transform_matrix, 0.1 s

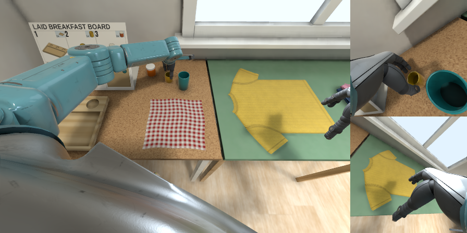R 502 -239 241, 0 0 -100, 100 0 0, 96, tips 15 -12 123, 21 106 124, 4 106 125. L 640 344 59, -1 0 -100, -69 -72 0, 53, tips 15 -12 125, 21 -81 126, 4 -80 125. Base. Head 28 57. Camera 122 33 571, 48 25 -84, 47 -88 0
right matrix: 0.000 1.000 0.000 0.502 1.000 0.000 0.000 -0.239 0.000 0.000 -1.000 0.241; gripper: 0.096; thumb: 0.015 -0.012 0.123; index: 0.021 0.106 0.124; middle: 0.004 0.106 0.125
left matrix: 0.725 -0.689 -0.007 0.640 -0.689 -0.725 0.003 0.344 -0.007 0.003 -1.000 0.059; gripper: 0.053; thumb: 0.015 -0.012 0.125; index: 0.021 -0.081 0.126; middle: 0.004 -0.080 0.125
base: 0.000 0.000 0.000
head: 0.488 1.002

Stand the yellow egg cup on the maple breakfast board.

left matrix: 0.725 -0.689 -0.005 0.640 -0.689 -0.725 0.004 0.345 -0.006 0.000 -1.000 0.037; gripper: 0.045; thumb: 0.015 -0.016 0.125; index: 0.021 -0.076 0.126; middle: 0.004 -0.075 0.125
